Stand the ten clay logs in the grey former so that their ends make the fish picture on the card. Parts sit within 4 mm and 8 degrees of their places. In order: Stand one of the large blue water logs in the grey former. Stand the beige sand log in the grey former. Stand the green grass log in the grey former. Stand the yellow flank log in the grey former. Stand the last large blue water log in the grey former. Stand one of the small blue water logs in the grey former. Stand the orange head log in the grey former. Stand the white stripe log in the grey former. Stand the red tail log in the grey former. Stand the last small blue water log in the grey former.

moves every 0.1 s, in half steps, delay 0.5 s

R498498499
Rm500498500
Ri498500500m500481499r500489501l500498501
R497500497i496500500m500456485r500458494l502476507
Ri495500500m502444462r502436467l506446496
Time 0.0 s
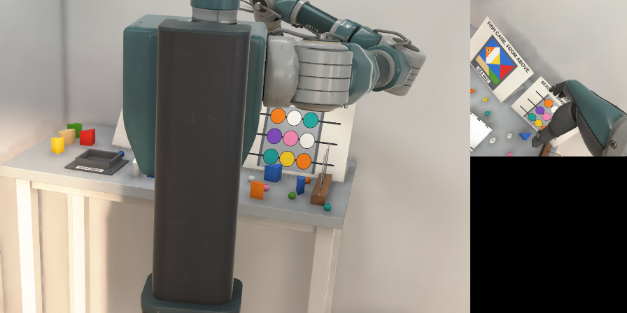C519 R519586651500600500506500600096t515488623i521606624m504606625r487607622l472604602e582562579

Rm502458456r503448447l507438468
Ri498500500m502482468r502476456l504462454
Rl502488462
Rm500499494l500500484
Rm500500496r500501495l501500494
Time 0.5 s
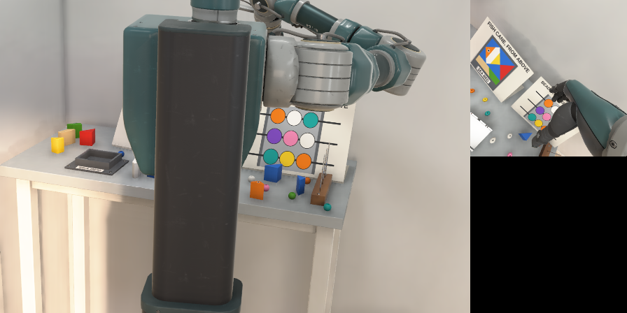C519 R519586651499600500506500600086t515488623i518605624m504573618r487578620l473590608e582562579

Rr500500498l500500498
R495500497500500502500m500500498r500500498
R491502496499498506500r500500498
R484504494499498513500r500500498e509502494
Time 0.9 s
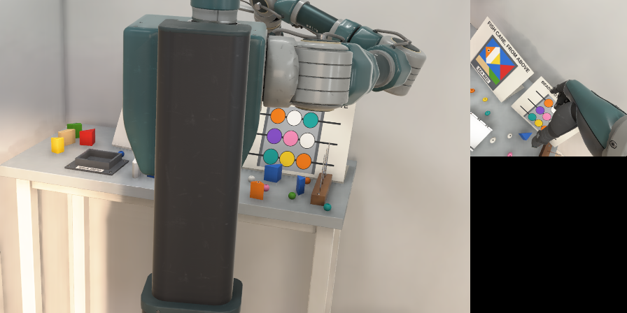C519 R519586651499600500506500600072t515488623i516605624m506544578r490540571l478539563e582562579

R477506491497498519500e509500494
R472506488496498526500e512502491
R468506487495498530500e516506488
R465504484495500536500e519508485
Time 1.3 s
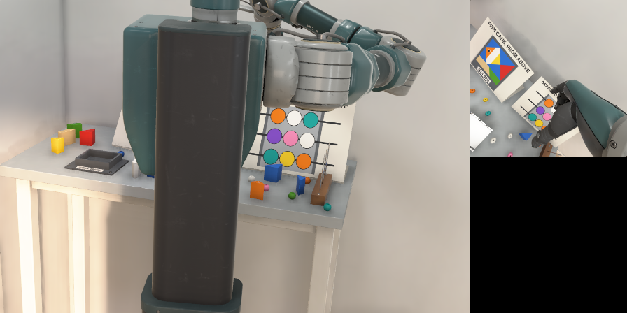C519 R519586651499600500506500600072t515488623i516605624m506544575r490540568l478539560e582562579

R460500481492500543500e520510483
R457494476490500550500e524508480
R454488474487502555500e525510477
R454480472484506560500e529506474
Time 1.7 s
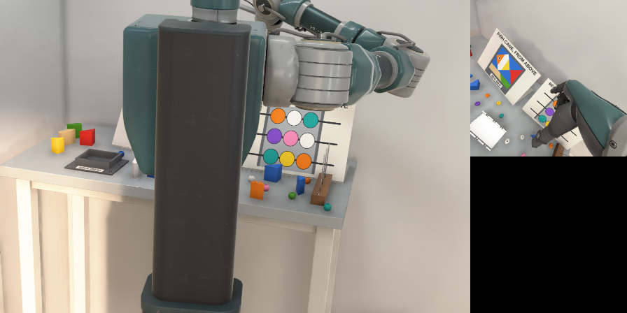C519 R514587649484599498504503600072t515488623i516605624m506544574r490540566l478539560e583563578

R456468474481510566500e528510472
R463458474478512571500e533508467
R471446476475514576500e533510465
R483434482472518579500e531508466
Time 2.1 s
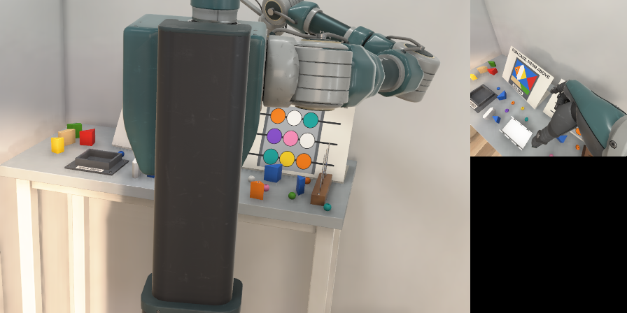C519 R505587645455589492502511599072t515488623i516605624m506544574r490540566l478539560e588564574

R498426490467522584500e530510464
R514420499464526589500e533506459
R535416510461530592500e533506457
R556414519457534595500e529508458
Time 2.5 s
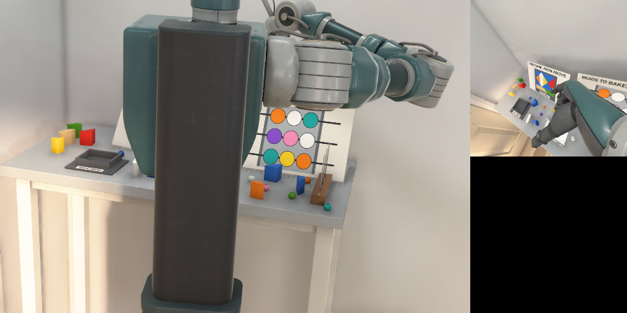C519 R496579640419558486501525597072t515488623i516605624m506544574r490540566l478539560e593566569

R575420529454536598500e527508458
R593430535451538601500
R607444540450540599500
R610462539450538597500e517506469
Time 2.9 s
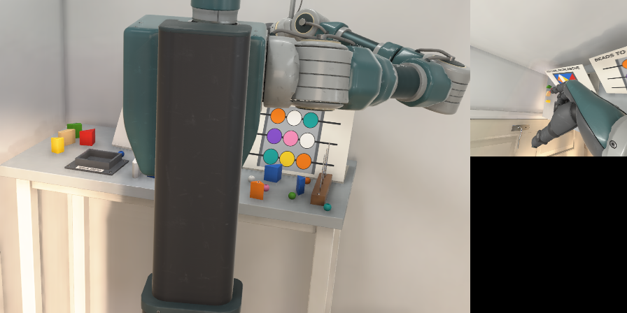C519 R497559640400491497494549587072t515488623i516605624m506544574r490540566l478539560e601566560

R606482538451536592500e513506476
R593506533450534589500e508510484
R578522526448532583500e504506491
R560538518447528577500e503504495
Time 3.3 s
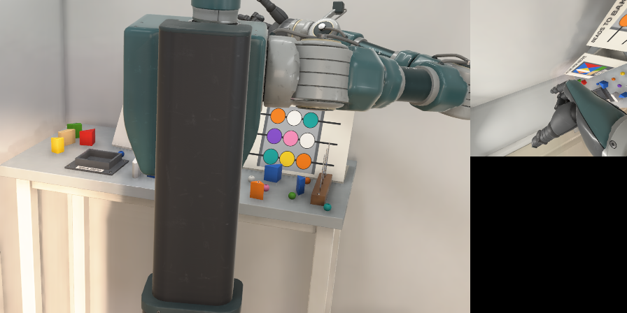C519 R514544647425441529477564573072t515488623i516605624m506544574r490540566l478539560e606567553

R546552511445524571500e500502500
R532566503444522565500e497498505
R521574495441522562500e496500507
R513580485441522560500e496500507
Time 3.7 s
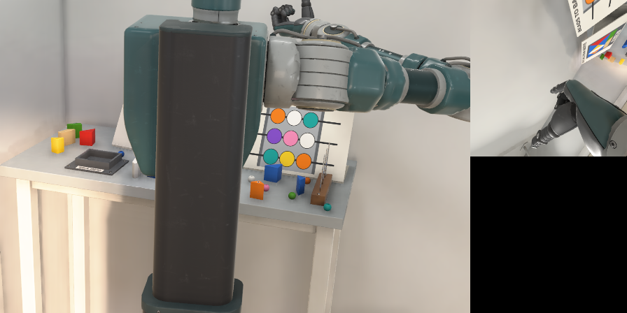C519 R538541656481427566452565559072t515488623i516605624m506544574r490540566l478539560e609567548

R504582474440522558500
R500580467440522558500
R495574462443522559500
R491566457443524559500
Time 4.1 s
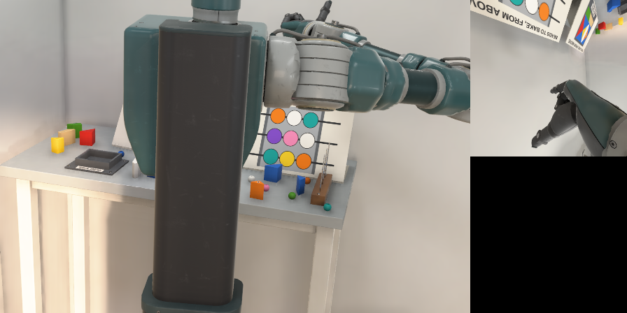C519 R549554659524459588431556545072t515488623i516605624m506544574r490540566l478539560e609567548

R489556453445526559500e500490502
R486542452446528559500e500486502
R484532452450532558500e502488500
R482522453452532555500e502490500
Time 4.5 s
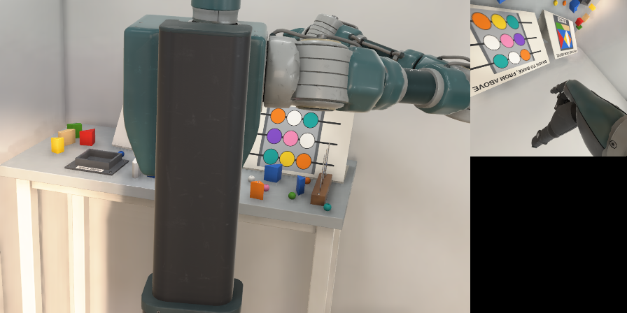C519 R551573654544511589417541536072t515488623i516605624m506544574r490540566l478539560e608567550

R481512455455532552500
R479504458456530548500
R478498462460528545500
R479494466464526540500e500492500
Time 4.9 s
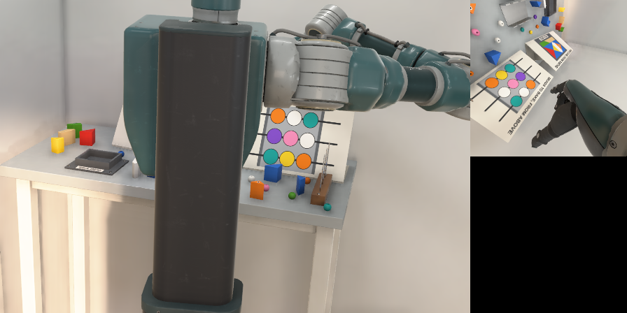C519 R549586644544560567411520541072t515488623i516605624m506544574r490540566l478539560e608565550

R480490468467524535500e500490500
R483486471472522529500e500492500
R484486475475518525500e500498500
R487488481480514519500e500496500
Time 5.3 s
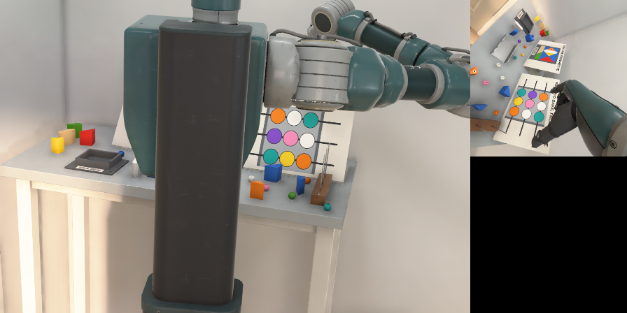C519 R544589633526591531419503559072t515488623i516605624m506544574r490540566l478539560e608564551

R488490484485510514500
R491492488490508511500
R494494491493506506500
hold
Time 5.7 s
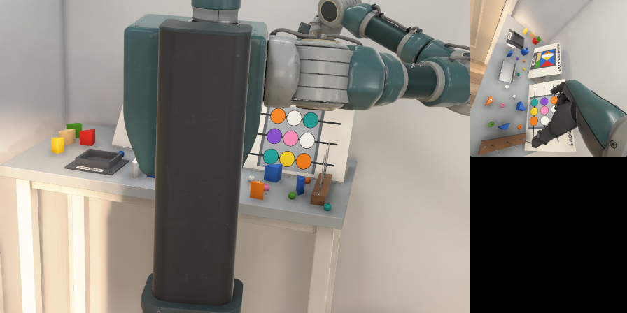C519 R541588628510599511428499569072t515488623i516605624m506544574r490540566l478539560e608563550

hold
hold
R498500499
hold
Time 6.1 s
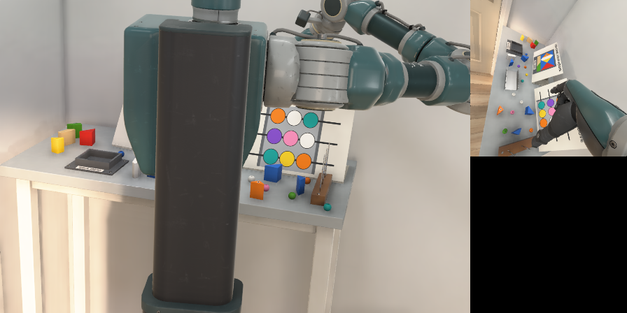C519 R539586624500600501433499574072t515488623i516605624m506544574r490540566l478539560e608562550

R495500497
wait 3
B501503501
B503511504
B507523508
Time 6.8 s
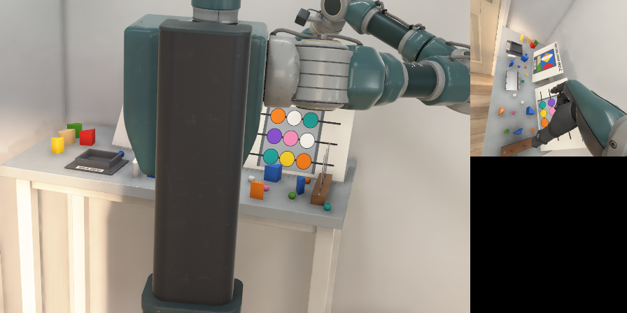C519 R538586624500600500434500575072t515488623i516605624m506544574r490540566l478539560e608562550

B510535512
R490498500 B514547516
B516556519
B518563521
B518566522
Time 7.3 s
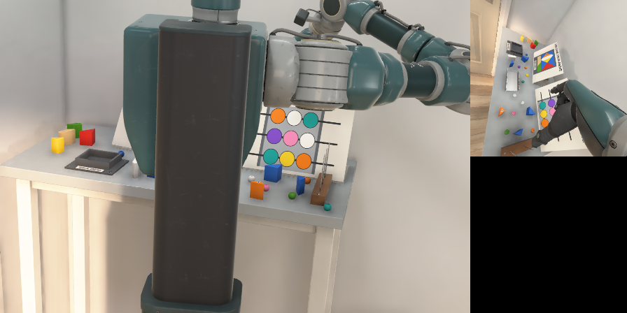C519 R537586625500600500434500575072t515488623i516605624m506544574r490540566l478539560e606562551

B518567523
B518566523
B517562522
B516557519
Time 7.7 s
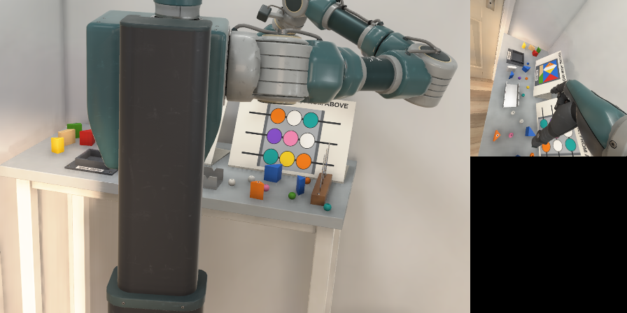C519 R514586633500600500430500572072t515488623i516605624m506544574r490540566l478539560e587562563

B514548516
B511538513
B508526509
B504514505
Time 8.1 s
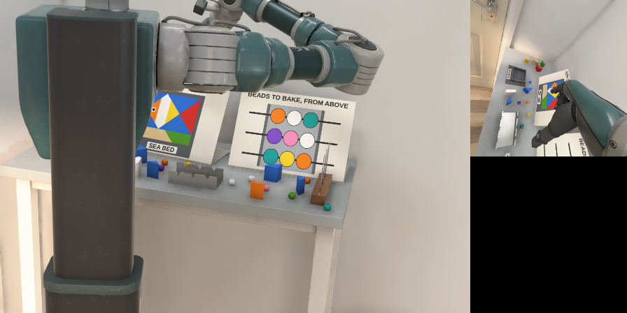C519 R479586642500600500426500567072t515488623i516605624m506544574r490540566l478539560e556562577

hold
hold
hold
hold
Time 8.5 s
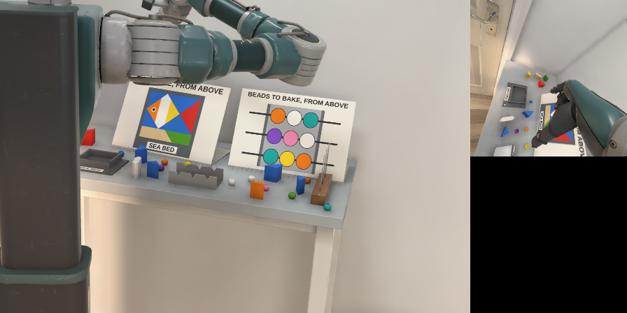C519 R452586648500600500423500564072t515488623i516605624m506544574r490540566l478539560e533562586

hold
hold
hold
hold
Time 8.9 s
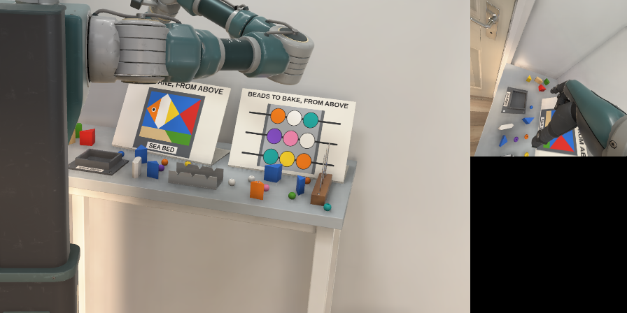C519 R448586649500600500422500563072t515488623i516605624m506544574r490540566l478539560e529562587

R498518500t500503501i500497501
R499540506500498500500t500509501i500492501
R502564518500496500500t500511501i500489501
R503578530500494500500t500512500i500488500
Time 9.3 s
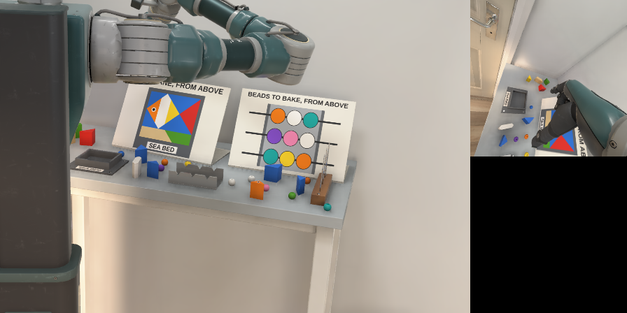C519 R447586649500600500422500563072t515488623i516605624m506544574r490540566l478539560e528562588

R503598538500492500500t500512500i500487500
R504612542500492500500t500512500i500487500
R505618536500492500500t500514500i500487500
R504616524t500513500i500488500e488538501
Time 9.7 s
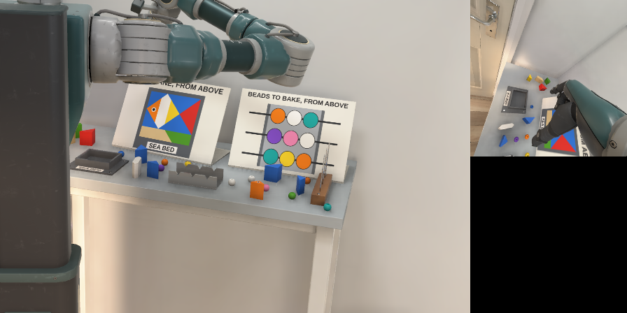C519 R447590650500600500422500563067t515491624i516602625m506544574r490540566l478539560e528564588

R500604510t500510500i500495500
R498588500t500502500i500496500
R497566497t500501500
R500546498t500501500i500497500
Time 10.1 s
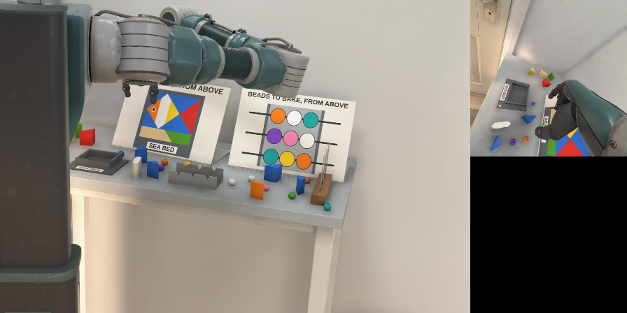C519 R449609657500600499419501559043t515506624i516585625m506544574r490540566l478539560e526571588

R500524498t501513498i501487498m500500498r500501498l501501498
R498512499t500502500i500499500m501500500r500501500l501500500
R498502499i499502500m500500501
Rr500500501l500500501
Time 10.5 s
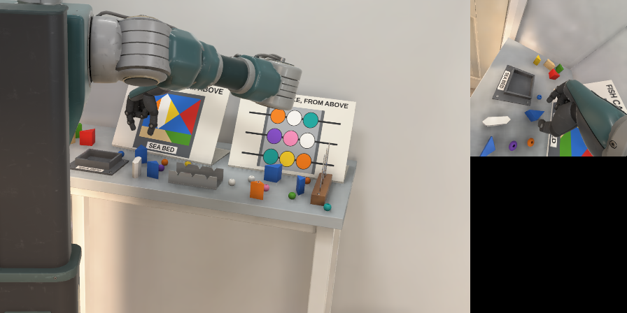C519 R449630661500600499418501557026t515519624i516575625m506544574r490540566l478539560e524578589

hold
hold
hold
hold
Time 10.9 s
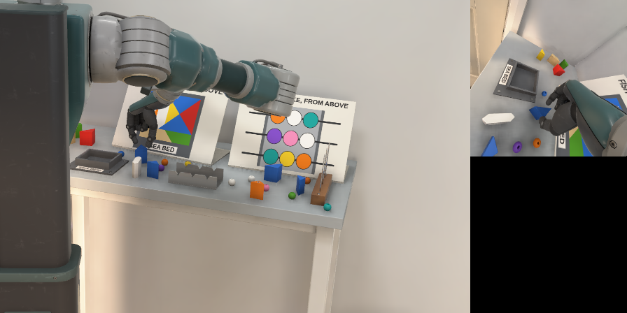C519 R449637661500600499418501557015t516526624i516567624m506544573r490540565l479539559e523581588

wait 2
R499506496t500506500i500497500
R497516497
R497522497i500497500
R497520497500498498500t500504500i500496500
R497512497t500504500
Rt500504500i500496500
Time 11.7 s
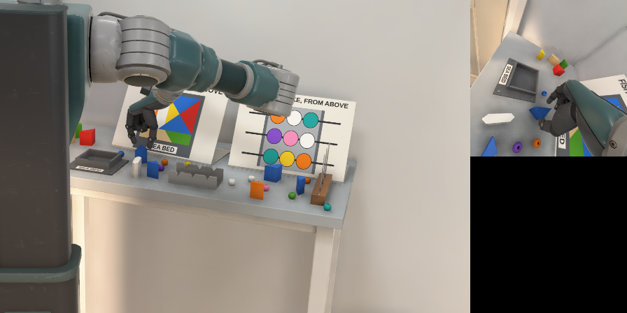C519 R449637661500600499418501557022t515521624i515573625m506544575r490540566l479539560e523581588

Rt500504500i500496500
R500498498t500504500
Rt500504500i500496500
Rt500501500i500499500
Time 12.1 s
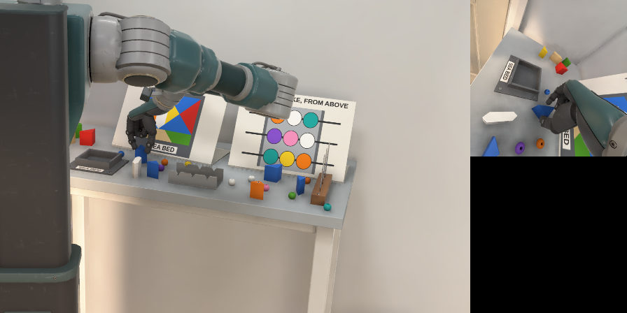C519 R449641661501600499417501556014t515528624i515569625m506543575r490540566l479539560e522582588

Rt500504499i500495499m500500498r500500499l500500499
Rt500505498i500494498m500500497r500500497l501500497
Rt500507498i500493498m500500497
R498492499t500507498i501493498m500500497r500500497
R498482499m500500497r500500497l500500498
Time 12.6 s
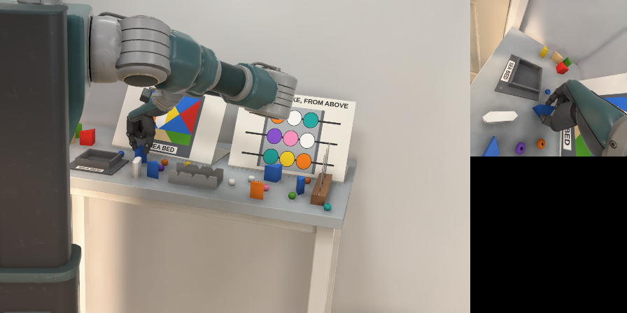C519 R449641660501600499417501556008t515532625i516565626m506543575r490540566l479539560e522583588

R498460499t501508498m500500497l500500498
R499434496m500500497r500500497l500500498
R495426495500492500500m500500497r500500497l501501498
R488440493500478500500i501493498m500500497l501501498
R477466489500460500500t501508498m500500497r500501498l500501498e486490520
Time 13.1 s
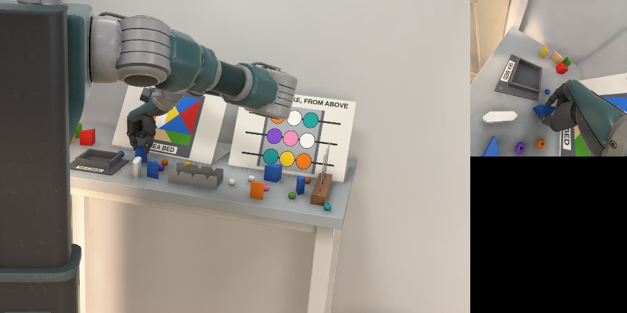C519 R449641661501600499417501556006t515532624i515564625m506544571r490540563l479539557e522583588

R468486485500444500500i501492498m500500497r500501498e476498527
R463496482500434500500m500501498l500501499
R462500480500428500500t501509497m500501498r500501498l500501499
R463498482500426502500l500501499
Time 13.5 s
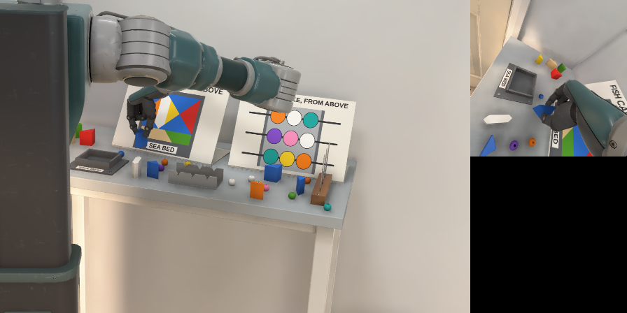C519 R449628660501600499414501551006t515533624i516564625m506544566r490540559l479540553e523578589

R461498483500426502500i501491498r500501499
R460498481500426500500t501510497i501490497r499501499
R460500481502426500500
R462500480500428500500i502489497e430494544
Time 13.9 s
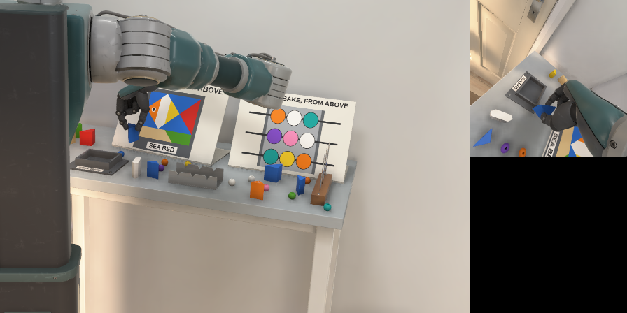C519 R443626658501600499401501517006t515533624i516564625m506544564r490541557l479541552e519578594

R463498482500428500500r500501500e430490540
R467502483500438500500e434492535
R474508486500452500500
R485520489500470498500
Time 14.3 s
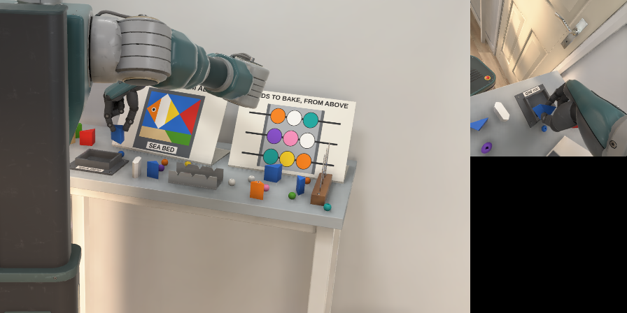C519 R435626654500600500406500465006t515534624i515564625m506545563r490542556l478542551e508580602

R492532494500484498500
R497536497
R498526499
R498512499
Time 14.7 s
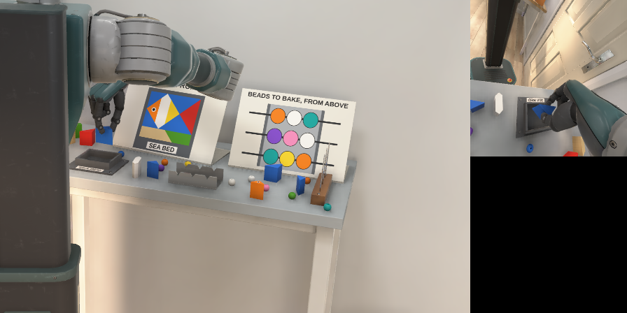C519 R428627651499600499434499425006t515534624i516564625m506545563r490543556l478542551e492579610

R497504497
hold
R499498496502500500500
R500498498
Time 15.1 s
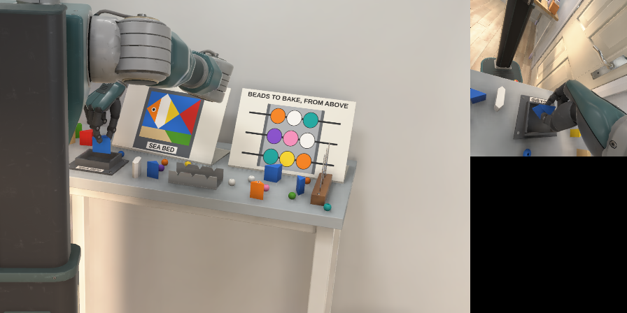C519 R428632651500600499440499420006t515534624i516564625m506545563r490543556l478542551e489581611

hold
hold
R498502499499502502500
R498506499497504505500
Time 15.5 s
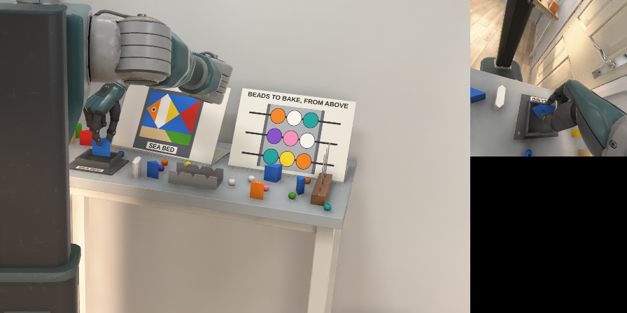C519 R427634651500600499439499420006t515534624i516564625m506545563r490543556l478542551e489582611

R498510499497502503500
R497512497
R497516497
R499518496
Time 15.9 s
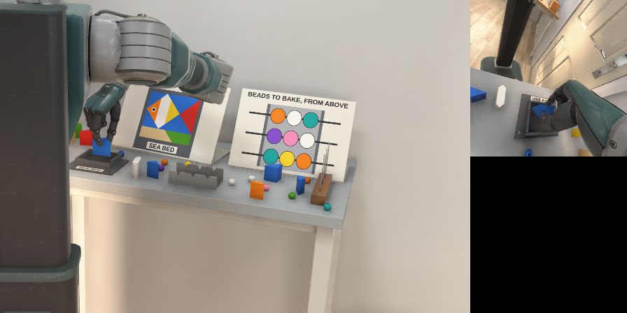C519 R427634651500600500439500420006t515534624i516564625m506545563r490543556l478542551e489582611

R500516498
R500512498
R500508498
R499504496
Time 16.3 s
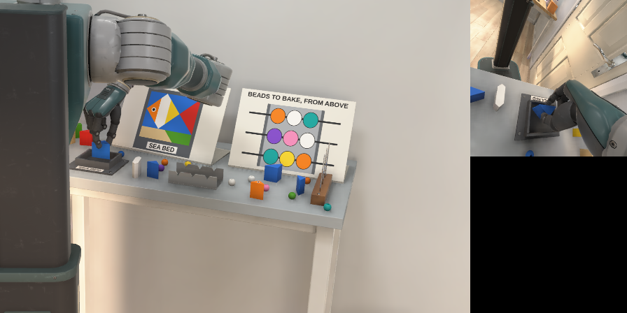C519 R427636651498600498439497421006t515534624i516564625m506545563r490543556l478542551e488583610

hold
hold
hold
R498500499t501505499i500494499
